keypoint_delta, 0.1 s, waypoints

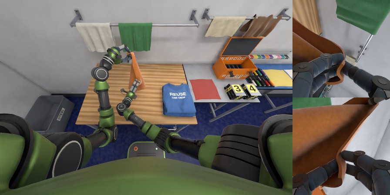R -62 570 466, 47 -54 70, 0 -79 -61, 0, tips 0 -6 141, 12 8 144, -12 8 143. L -102 394 548, 62 35 70, 1 -90 44, 0, tips 0 3 141, 12 -4 143, -12 -7 144. Base. Head 0 60. Camera 1681, 0 87 50, 100 0 0

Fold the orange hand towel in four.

R500500500t500522486i500480490m500483492 L500499500500501500500501500t500478485i500519489m500520489 B500500500 E504498
